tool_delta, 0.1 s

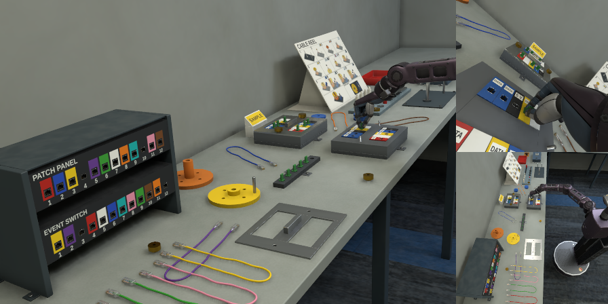R 385 471 1583, -9 99 6, -76 -11 64, 0, tips 11 36 103, 14 45 106, 5 38 53, -9 36 47, -19 35 43. Base. Camera 529, -2 32 95, 100 8 0

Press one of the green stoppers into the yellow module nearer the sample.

R499497507502500500500t506526486i506470483m500500501r500500500l500500500 B500500500
